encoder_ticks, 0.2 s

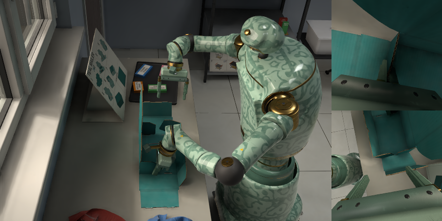R joints 82 42 -55 124 120 -113 24, 473 -112 884, 11 35 -93, 99 -6 10, 102. L joints 93 45 -95 108 84 -85 91, 568 192 737, 32 -2 -95, -5 -100 0, 3. Torso joints 174. Base. Camera 688 1274 1941, -11 -77 -63, -99 11 4
2979,2526,1419,3459,3412,762,2325,102,3111,2555,972,3275,3005,1082,3081,3,174,0,0,2048

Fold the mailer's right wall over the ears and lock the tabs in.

2826,2625,1521,3502,3348,862,2172,102,3098,2549,970,3255,2998,1098,3066,4,172,0,0,2048
